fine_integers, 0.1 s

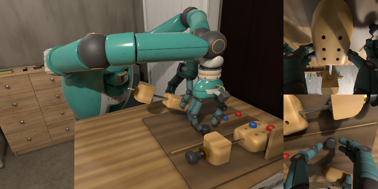R 621 -26 878, 1 0 -100, -56 -83 0, 41, tips 0 -30 145, 12 29 146, -12 29 147. L 488 9 913, -19 -40 -90, 88 -47 2, 75, tips 0 47 145, 12 -46 146, -12 -43 146. Base. Camera 789 -464 1160, -66 65 -37, 72 69 -8
62057,-2596,87847,-30009,9178,-78,4121,0,-2964,14523,1152,2862,14631,-1152,2872,14677,48791,949,91298,24338,14567,-5493,7480,0,4710,14536,1152,-4643,14600,-1151,-4316,14641,0,0,0

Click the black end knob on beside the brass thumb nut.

62087,-2528,86754,-29952,9166,-167,4135,0,-2890,14512,1152,2873,14624,-1151,2883,14671,48775,959,91445,24310,14547,-5531,6022,0,241,13459,1152,-1218,13936,-1152,-804,13668,-7,-4,0
